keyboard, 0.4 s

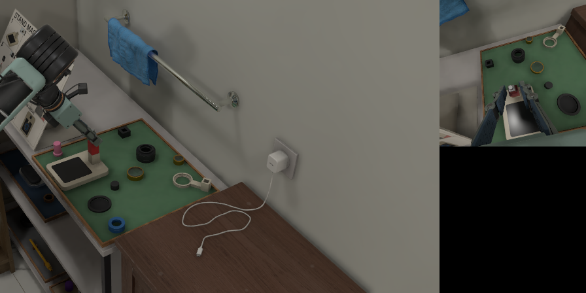R -271 1067 1393, 44 83 35, 62 0 -79, 35. Base. Camera 1933, 6 61 79, 100 -9 0

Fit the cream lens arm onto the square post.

> d20 r74 s3 e3
